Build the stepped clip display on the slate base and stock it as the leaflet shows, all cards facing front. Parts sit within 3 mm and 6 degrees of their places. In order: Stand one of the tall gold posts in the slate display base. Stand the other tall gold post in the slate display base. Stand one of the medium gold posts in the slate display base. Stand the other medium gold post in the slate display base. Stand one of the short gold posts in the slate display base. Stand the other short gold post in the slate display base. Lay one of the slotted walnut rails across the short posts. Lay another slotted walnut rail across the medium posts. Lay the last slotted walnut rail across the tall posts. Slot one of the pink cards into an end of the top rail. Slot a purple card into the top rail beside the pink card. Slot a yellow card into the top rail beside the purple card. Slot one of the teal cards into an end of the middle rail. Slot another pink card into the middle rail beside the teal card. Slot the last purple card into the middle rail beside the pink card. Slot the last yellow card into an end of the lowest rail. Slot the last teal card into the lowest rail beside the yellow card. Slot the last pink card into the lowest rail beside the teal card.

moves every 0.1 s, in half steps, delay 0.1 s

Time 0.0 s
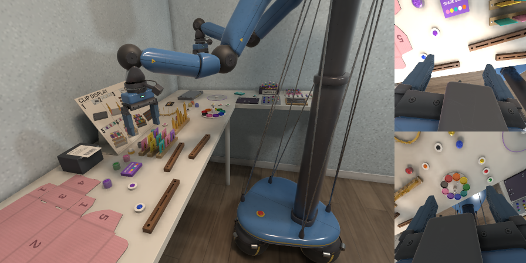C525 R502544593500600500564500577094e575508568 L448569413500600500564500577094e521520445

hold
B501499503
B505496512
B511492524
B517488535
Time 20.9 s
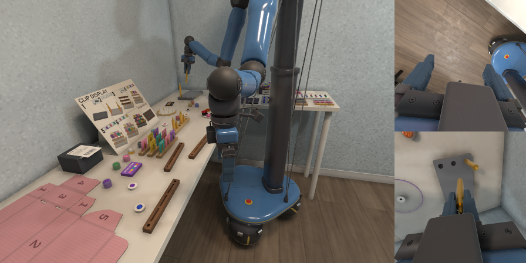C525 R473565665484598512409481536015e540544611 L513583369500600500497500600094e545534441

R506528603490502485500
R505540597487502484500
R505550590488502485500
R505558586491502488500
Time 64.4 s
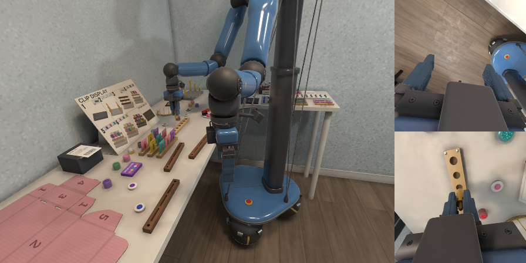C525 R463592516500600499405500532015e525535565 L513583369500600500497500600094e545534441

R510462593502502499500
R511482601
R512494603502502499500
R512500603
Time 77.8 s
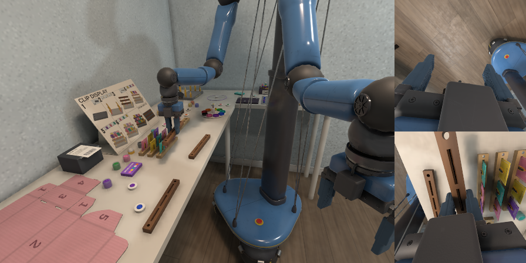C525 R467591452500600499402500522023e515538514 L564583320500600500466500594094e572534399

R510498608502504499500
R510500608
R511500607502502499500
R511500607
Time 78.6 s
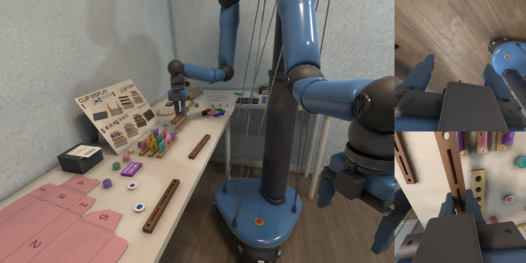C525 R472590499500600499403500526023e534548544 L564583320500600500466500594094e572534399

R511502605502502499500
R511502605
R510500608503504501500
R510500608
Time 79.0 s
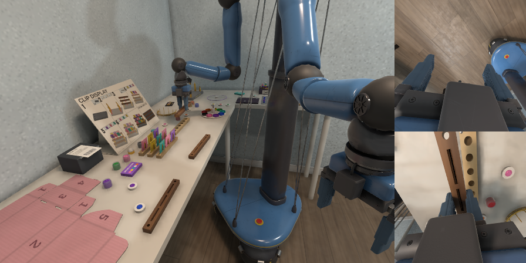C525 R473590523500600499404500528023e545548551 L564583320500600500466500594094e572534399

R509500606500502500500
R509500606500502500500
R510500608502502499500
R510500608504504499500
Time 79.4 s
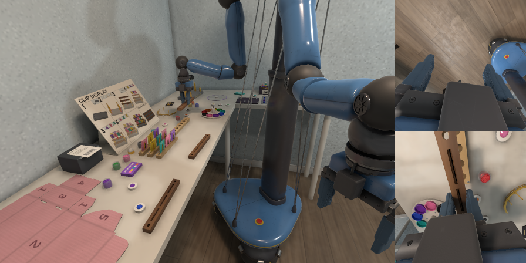C525 R476590546500600499404500530023e553548550 L564583320500600500466500594094e572534399

R510502608
R510502608503502501500
R508500609
R508500609502502499500
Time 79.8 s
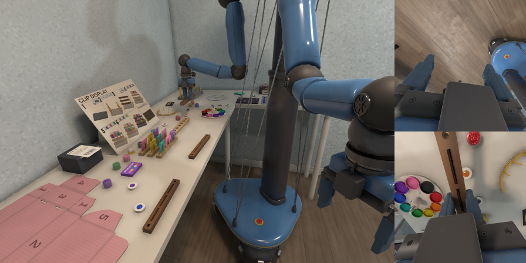C525 R478590569500600499405500532023e553548546 L564583320500600500466500594094e572534399

R508500609502504499500
R510500608
R510500608502502499500
R508500609502502499500
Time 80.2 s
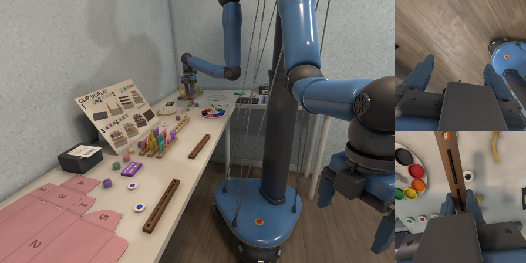C525 R480590593500600499406500533023e544548547 L564583320500600500466500594094e572534399

R508500610502504499500
R510500610
R510500608502502499500
R508500609502502499500
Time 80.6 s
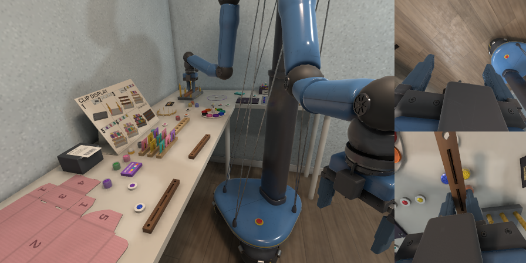C525 R482590616500600500406500535023e534548556 L564583320500600500466500594094e572534399

R508498610500502500500
R510498608500502500500
R510498608502504499500
R510500608
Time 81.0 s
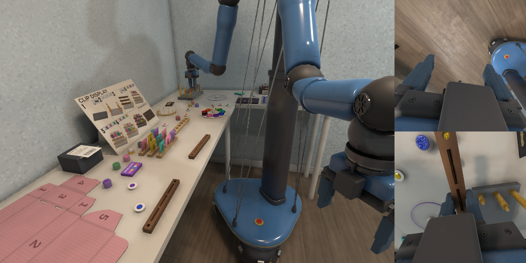C525 R484590640500600499407500537023e526545571 L564583320500600500466500594094e572534399

R510500608502502499500
R509502606
R507512602501504502500
R508522593
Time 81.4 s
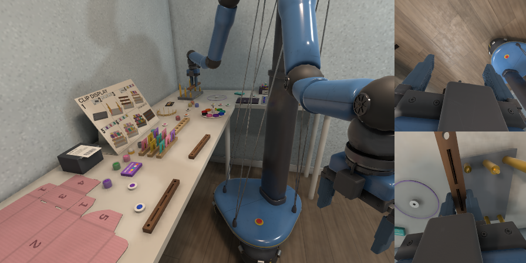C525 R486591663500600499408501539023e521537589 L564583320500600500466500594094e572534399

R507526568502502499500
R503526542
R500516517
R500502504
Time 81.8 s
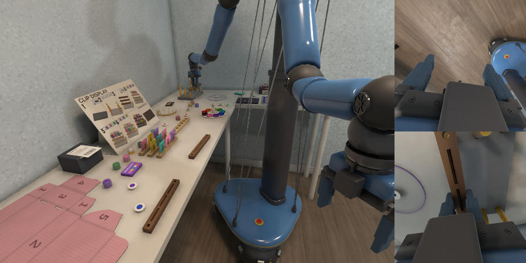C525 R487597676500600500408501540023e518527603 L564583320500600500466500594094e572534399

hold
hold
R500502500
R498506501
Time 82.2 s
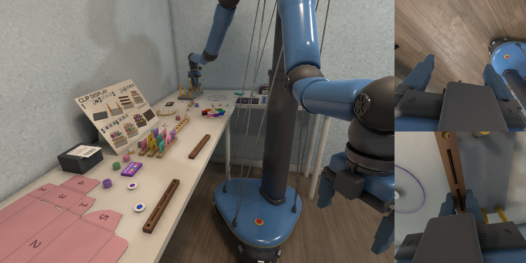C525 R487597676500600500408500540023e517527603 L564583320500600500466500594094e572534399

R498508501
R498510501
R498510501
R498510501501500502500
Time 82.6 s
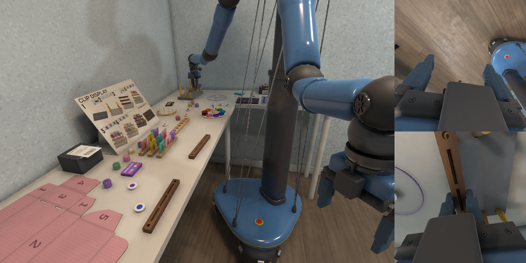C525 R486599677500600500408500540023e517526604 L564583320500600500466500594094e572534399

R500510500
R500510500
R500510500
R500510500
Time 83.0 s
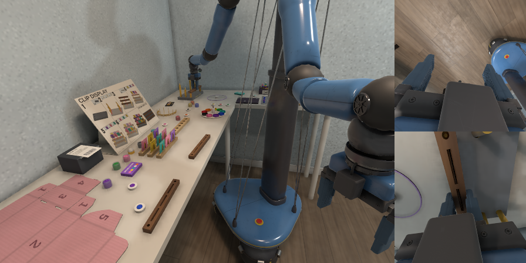C525 R486601677500600500408500540023e517526604 L564583320500600500466500594094e572534399

R500506500
R500502500
hold
hold
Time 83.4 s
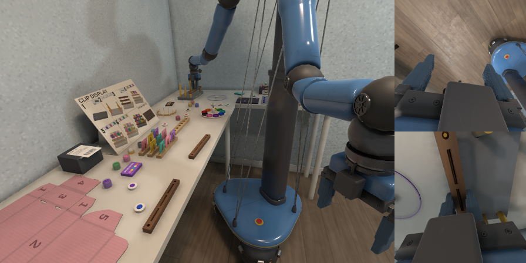C525 R486602677500600500408500540023e517525605 L564583320500600500466500594094e572534399

R500502500500500500513
hold
hold
hold
R500492500
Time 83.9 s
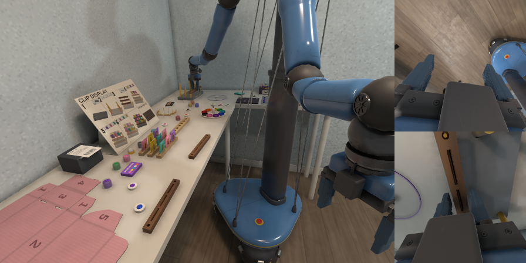C525 R486603676500600500408500540036e517526605 L564583320500600500466500594094e572534399

R500468500
R500442500
R500426500
R500428500500500500516
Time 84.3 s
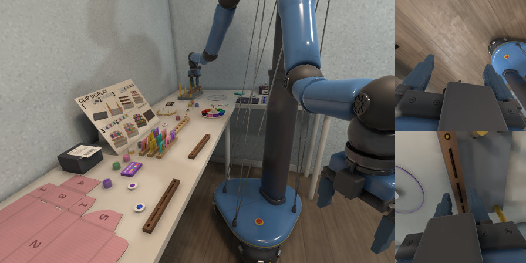C525 R486594677499600500408499540036e517527603 L564583320500600500466500594094e572534399

R500450500
R500474500
R500490500
hold
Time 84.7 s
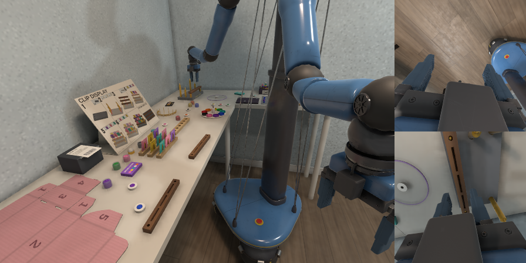C525 R486584676499600500408499540044e518528603 L564583320500600500466500594094e572534399

hold
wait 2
B501502500
B505508500
B512517500
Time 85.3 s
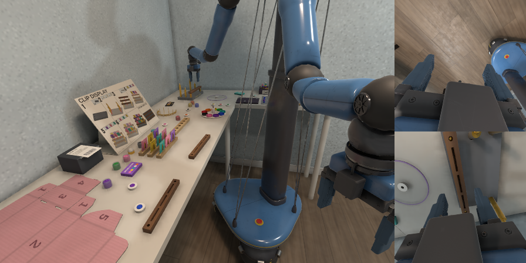C525 R486584676499600500408499540052e518527602 L564583320500600500466500594094e572534399

B519527500
B525537500
B530544501
B533549501
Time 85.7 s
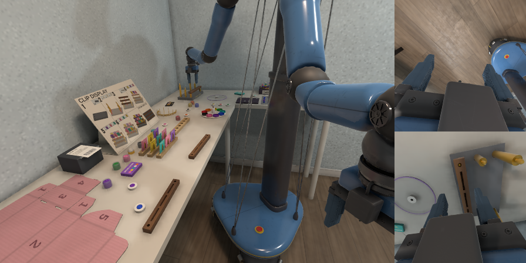C525 R482585661499600500408500540052e514527590 L560582305500600499466500594094e569534386

R500496496500500500500 B534551500
R501500502 B534551500
B533549500
B530544500
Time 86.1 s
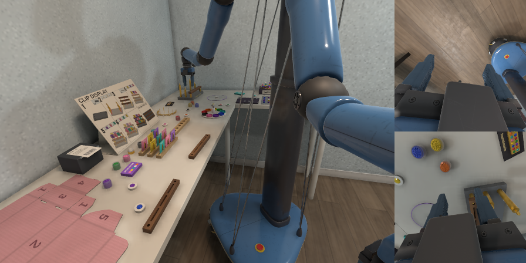C525 R475584633499600500408500540052e508527563 L554583277500600500465500594094e563534359

B526538500
B521530501
B515521500
B507510500
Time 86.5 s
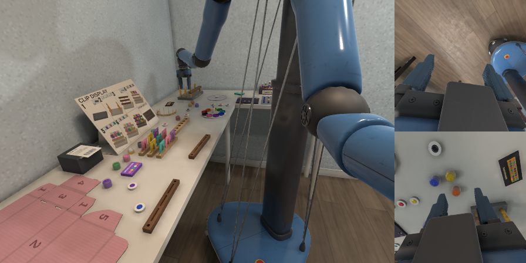C525 R470584614500600500408499540052e503527543 L549584258500600501465500594094e558534339

hold
hold
hold
hold
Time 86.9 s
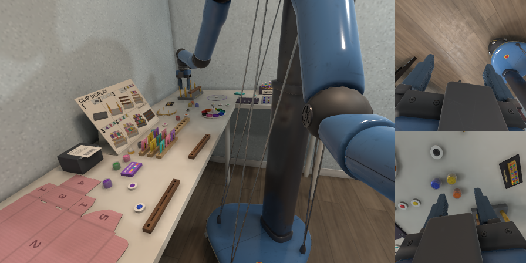C525 R470584614499600500408500540052e502527540 L549583258500600500465500594094e557534336

hold
hold
hold
hold
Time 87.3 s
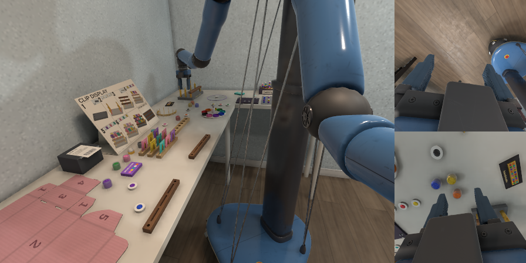C525 R470584613500600500408500540052e502527540 L549583257500600500465500594094e557534336

hold
R499502498
R494500468
R488500436
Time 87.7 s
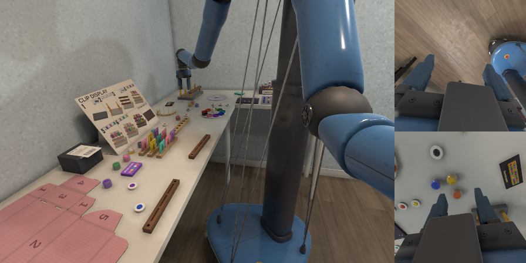C525 R470584613499600500408500540052e502527540 L549583257500600500465500594094e557534336

R485502411500498500500
R484504399
R485506394500498500500
R486506396
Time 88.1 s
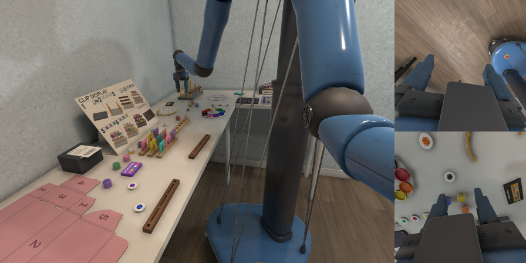C525 R467585592499600500408499539052e504537525 L549583257500600500465500594094e557534336

R487506395
R487506394498498501500
R485506394
R485504394
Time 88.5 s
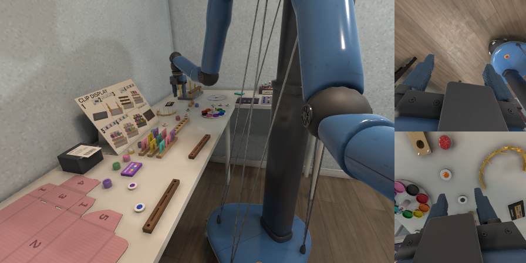C525 R464586569499600500407499538052e509545508 L549583257500600500465500594094e557534336

R487504394
R487506395499498498500
R488506397
R487506395498498501500
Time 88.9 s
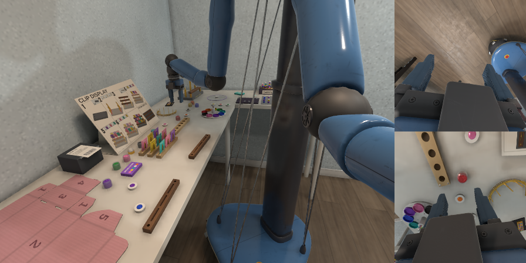C525 R461587545500600501407500537052e517548494 L549583257500600500465500594094e557534336

R489504395
R491504394498498501500
R491504394
R492506396498498501500
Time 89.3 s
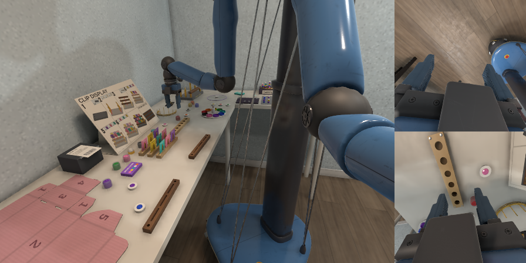C525 R459588522500600501407500536052e526548485 L549583257500600500465500594094e557534336

R494506395
R496504394
R496504394498498501500
R496504394
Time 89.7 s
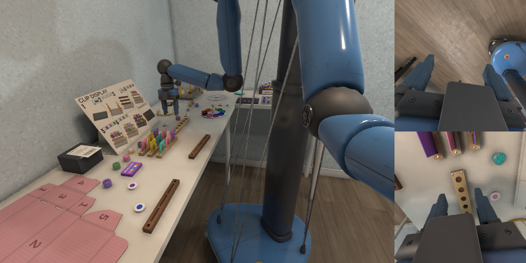C525 R458589499500600501406499535052e534548484 L549583257500600500465500594094e557534336

R495506393
R495504393
R495504393498498501500
R495504393
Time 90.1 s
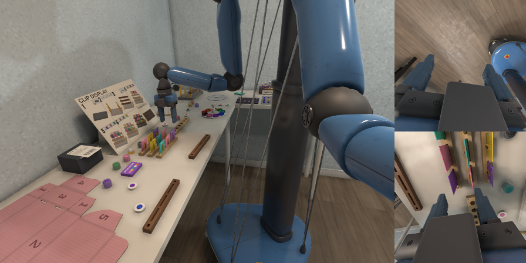C525 R458590475499600501406499534052e536548487 L549583257500600500465500594094e557534336

R498504394497498499500
R499502393
R501502392
R501500390498498501500
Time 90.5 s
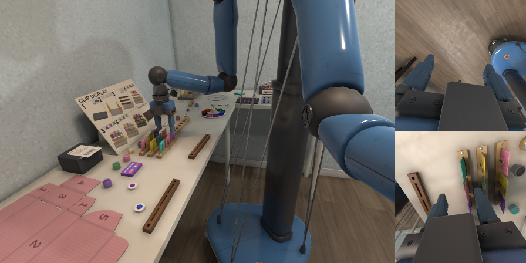C525 R458591452500600501406500533052e529548488 L549583257500600500465500594094e557534336

R502500390
R505500391
R505500391497498499500
R505498391
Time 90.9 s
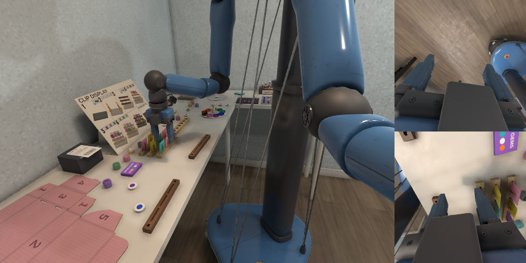C525 R460591428499600501405499532052e519548482 L549583257500600500465500594094e557534336

R505498391
R505500391500498500500
R505500391
R506498393
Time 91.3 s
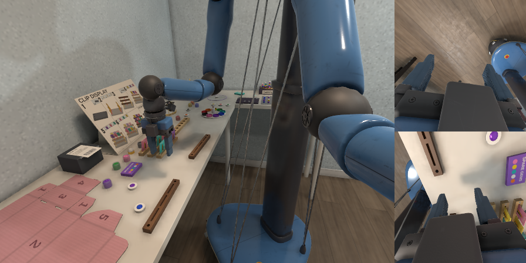C525 R461591405500600501405499531052e511546469 L549583257500600500465500594094e557534336

R506502393497498499500
R507512396
R507532407
R507548424498498501500
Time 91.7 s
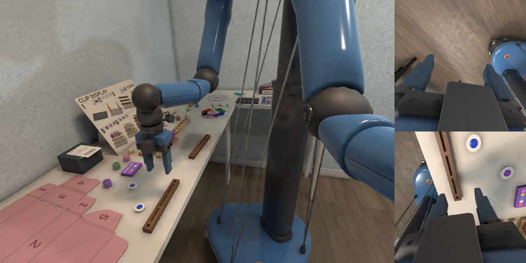C525 R463593381500600500405500530052e504539452 L549583257500600500465500594094e557534336

R504552455
R501544485
R499526498
hold
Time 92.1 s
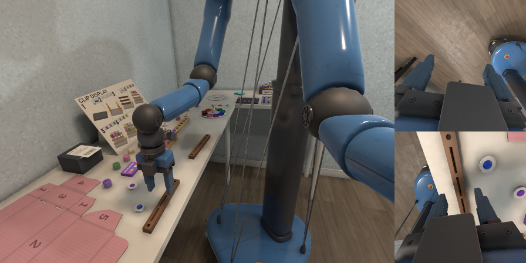C525 R464603373500600500404500529052e502535443 L549583257500600500465500594094e557534336

hold
hold
R502528499500500500491
R501556497500500500485
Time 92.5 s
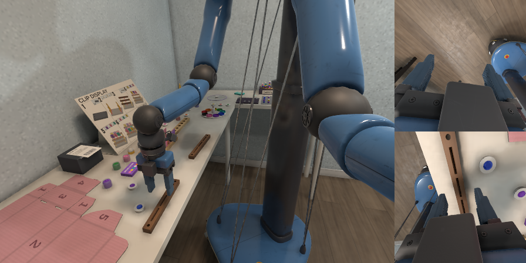C525 R464604373500600500404500529052e502535443 L549583257500600500465500594094e557534336

R502556499
R500542500
R500522500
hold
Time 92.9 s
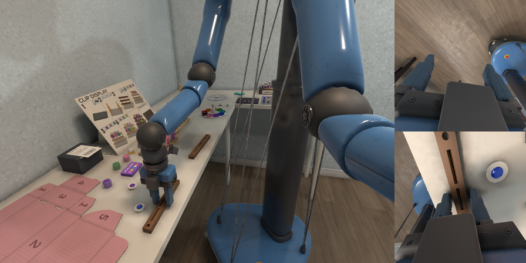C525 R464616373500600500404500529037e500532440 L549583257500600500465500594094e557534336

R501500502
R501500502500500500475
R500500500
hold
